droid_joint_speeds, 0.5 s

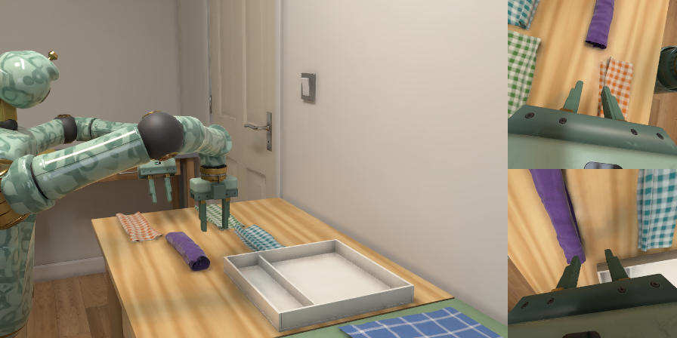R joints 129 16 -116 79 -91 90 -61, 596 -82 99, -1 0 -100, 100 0 -1, 46. L joints 117 62 -101 100 -85 82 -80, 541 245 91, 0 -49 -87, -100 0 0, 35. Torso joints 168. Base. Camera 180 -1307 521, 39 90 -21, 92 -40 -1

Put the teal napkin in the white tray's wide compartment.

[0.00, 0.00, 0.00, 0.01, 0.00, 0.00, 0.01, 0.58, 0.00, 0.00, 0.00, 0.01, 0.00, 0.00, 0.00, 0.68, 0.000, 0.065, -0.004, -0.003]
